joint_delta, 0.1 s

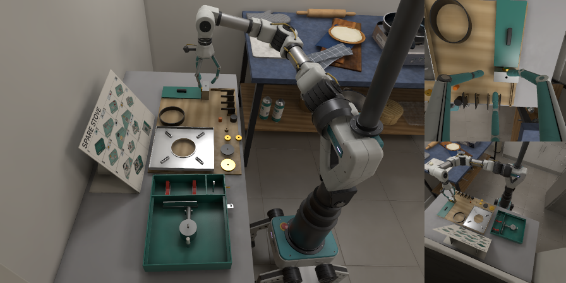R joints 135 87 -113 83 -90 103 -61, 466 -579 117, 0 1 -100, -54 -84 -1, 64, tips 0 -38 199, 33 19 200, -33 19 200. Torso joints 227. Base. Camera 563 550 963, -9 -66 -75, -100 9 4

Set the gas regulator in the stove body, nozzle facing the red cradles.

R479513498461483474472501t500500500i500500500m500500500 B500500500
